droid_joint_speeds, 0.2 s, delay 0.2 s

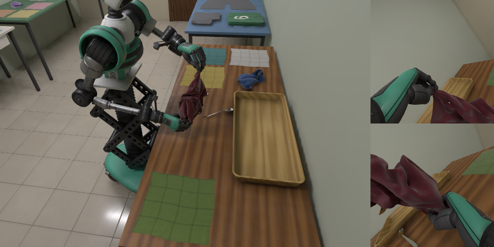R joints -35 -3 5 123 45 -8 35, 407 -203 867, 76 60 -27, 62 -79 0, 0, tips 17 49 120, 24 57 126, 4 54 123, -12 51 122, -27 53 109. L joints 57 6 -60 118 8 -78 44, 443 -170 1125, 46 -31 -83, -69 47 -55, 0, tips 15 -59 116, 25 -58 126, 4 -53 124, -12 -49 121, -27 -51 110. Torso joints 295. Base. Camera 566 -1150 1680, -14 74 -66, 99 16 -3

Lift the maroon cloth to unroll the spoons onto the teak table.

[0.04, -0.05, 0.13, 0.15, -0.64, -0.34, 0.28, 1.00, 0.000, 0.000, 0.000, 0.000, 0.000, 0.000, 0.000, 0.000, 0.000, 0.000, 0.000, 0.000, 0.000, 0.000, 0.000, -0.10, 0.11, -0.02, 0.12, -0.08, -0.06, 0.07, 1.00, 0.000, 0.000, 0.000, 0.000, 0.000, 0.000, 0.000, 0.000, 0.000, 0.000, 0.000, 0.000, 0.000, 0.000, 0.000, 0.003, 0.000, 0.000, 0.00]
